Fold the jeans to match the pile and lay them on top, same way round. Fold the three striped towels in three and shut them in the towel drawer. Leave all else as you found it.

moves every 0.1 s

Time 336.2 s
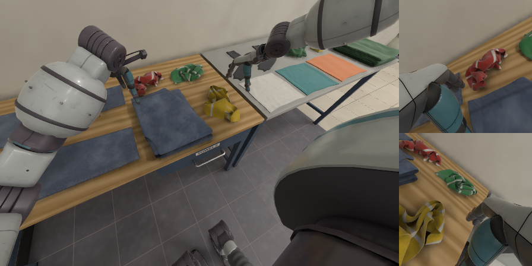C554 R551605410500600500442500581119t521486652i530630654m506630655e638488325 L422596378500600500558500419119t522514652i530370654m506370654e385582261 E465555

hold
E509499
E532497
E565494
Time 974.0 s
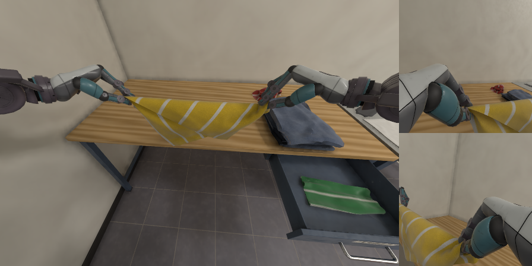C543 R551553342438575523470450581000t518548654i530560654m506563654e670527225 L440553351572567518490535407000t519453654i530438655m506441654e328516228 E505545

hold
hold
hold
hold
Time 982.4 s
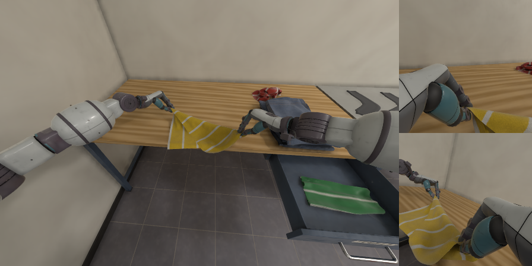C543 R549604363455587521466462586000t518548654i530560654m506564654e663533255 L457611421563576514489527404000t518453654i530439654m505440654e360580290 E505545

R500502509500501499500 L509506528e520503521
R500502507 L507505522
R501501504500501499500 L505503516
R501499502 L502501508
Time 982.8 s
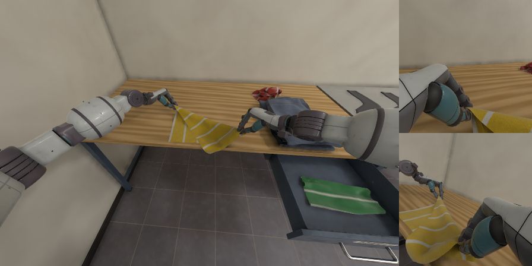C543 R549604366456587521467463587000t518548654i530560654m506564654e662533257 L460613430563577514490526404000t518453654i530439654m505440654e368581297 E505545

hold
L499500500
L500501500500499500500
hold
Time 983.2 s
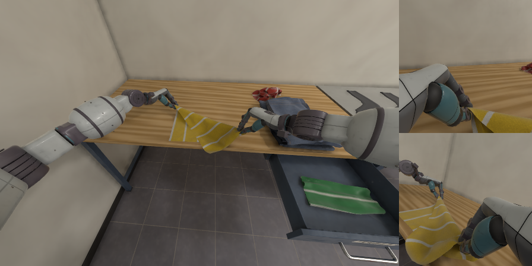C543 R549604366456587521467463587000t518548654i530560654m506564654e662533258 L460613431562577514490526404000t518453654i530439654m505440654e368581298 E505545

L500500500
hold
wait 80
R500500503499500500500 L499500502
R500500507499501500500 L498501504
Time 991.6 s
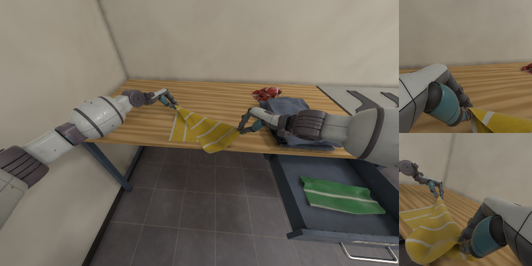C543 R549604366456587521467463587000t518548654i530560654m506564654e661533258 L460613431562577515491526404000t518453654i530439654m505440654e368581298 E505545

R499500512499502500500 L497502506499499501500
R499501514499502500500 L496504508
R500500516499502500500 L496503509499499501500
R501500516499502500500 L496503509
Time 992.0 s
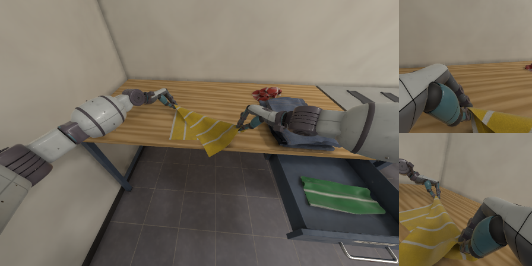C543 R549604372457588521470464588000t518548654i530560654m506564654e659532262 L459615434561578514491524403000t518453654i530439654m505440654e370581299 E505545

R500500516499502500500 L497502508500499501500
R500500516499502499500 L496504508499498501500
R500500513 L496503507
R501500509499501500500 L497502505
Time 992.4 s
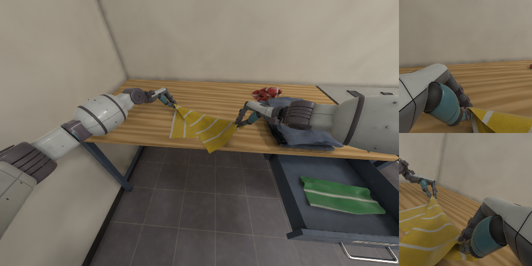C543 R549604379458588520471466589000t518548654i530560654m506564654e657530267 L457616437560578514493523403000t518453654i530439654m505440654e372581301 E505545

R500500504 L498501503500500501500
hold
hold
hold
hold
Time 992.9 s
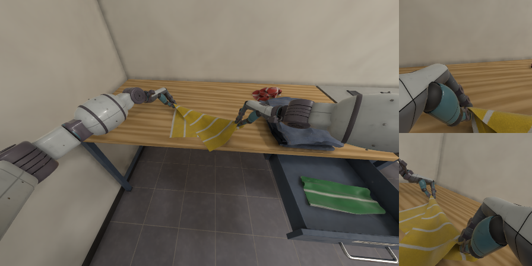C543 R549604380457588520472466590000t518548654i530560654m506564654e656530268 L457616438560579514493523403000t518453654i530439654m505440654e373581302 E505545

hold
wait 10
R500500498 L501501498
R499501497 L503503496500499500500
R499502494 L504506494499499501500
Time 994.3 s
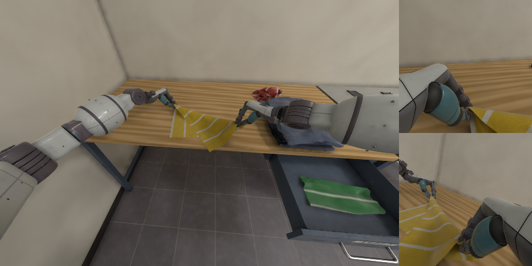C543 R549605379457588520472466590000t518548654i530560654m506564654e657530268 L457616438560579515493523403000t518453654i530439654m505440654e372581301 E505545

R499502493501500499500 L504507492498499501500
R499502492 L504508492498499501500
R498502492 L505507492499499501500
R499502494e501499498 L504506493499499501500
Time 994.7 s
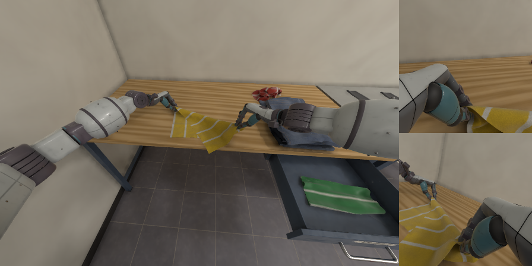C543 R548605376458588521472466590000t518548654i530560654m506564654e658533266 L459620434558580514494521402000t518453654i530439654m505440654e371582300 E505545

R499502495e500497499 L502504495499499501500e497498498
Re500498500 L501503498e499497500
hold
hold
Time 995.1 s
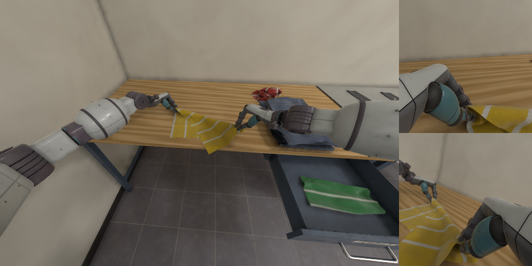C543 R548606375458588521472466590000t518548654i530560654m506564654e658532266 L460621433557581513495520402000t518453654i530439654m505440654e371582300 E505545

hold
L500499500
hold
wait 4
L500499500
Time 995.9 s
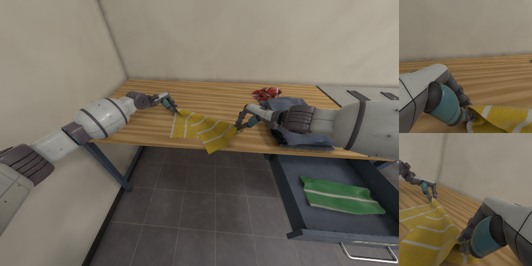C543 R548606375458588521472466590000t518548654i530560654m506564654e658532266 L460621433557581513495520402000t518453654i530439654m505440654e371582300 E505545

hold
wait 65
L499499500t506471488i499517492m501506496
Lt505489495i500497500m500492500
L498497499t504514499i501479501m500477501
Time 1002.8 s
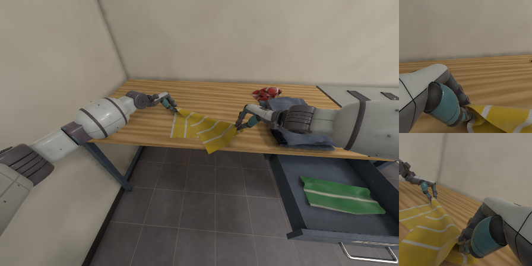C543 R548606375458588521472466590000t518548654i530560654m506564654e658532266 L459620433557581513495520402000t518452653i528438655m506438654e371582300 E505545

L497497499500500501500t504524500i501474501m500471502
L496496499t502529501i501471499m501478500
L497496499500500501500t500516500i500484499m500486499
L498497500t500505500m500494499
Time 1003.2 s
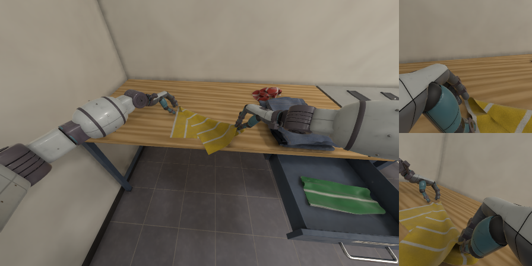C543 R548606375458588521472466590000t518548654i530560654m506564654e658532266 L458619433556581514495520402049t521477653i530408654m506410654e370581299 E505545

L498498500i500499500m500497500
hold
hold
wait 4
L500501500
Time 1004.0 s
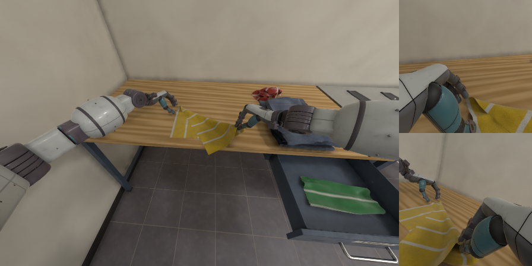C543 R548606375458588521472466590000t518548654i530560654m506564654e658532266 L458618433556582514495520402051t522478653i530406654m506407654e369580299 E505545

hold
hold
hold
L495493497500499502500
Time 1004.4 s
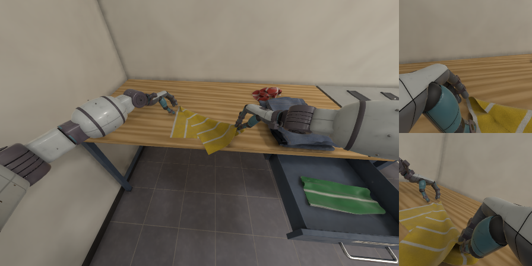C543 R548606375458588521472466590000t518548654i530560654m506564654e658532266 L457619432556582513495520402051t522478653i530406654m506407654e369580299 E505545

L489485494500498503500
L486476490501499504500
L486474485504502506500
L488475481507505508500
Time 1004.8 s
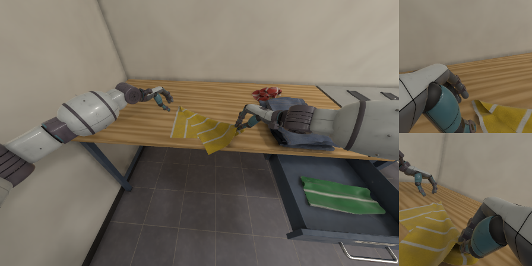C543 R548606375458588521472466590000t518548654i530560654m506564654e658532266 L451609428550585517493524403051t522478653i530406654m506407654e364576296 E505545

L491478478509508509500e479484484
L495481476510509509500e479484483
L498483474510509508500
L502487471509505508500
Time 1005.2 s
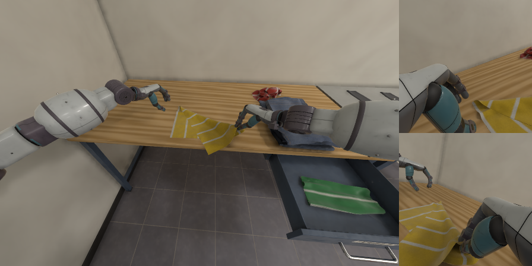C543 R548606375458588521472466590000t518548654i530560654m506564654e658532266 L449602417540588525478536409051t522478653i530406654m506407654e355570288 E505545

L505488469508501508500
L510490465507497508500
L514492462506493507500
L517492460506492507500
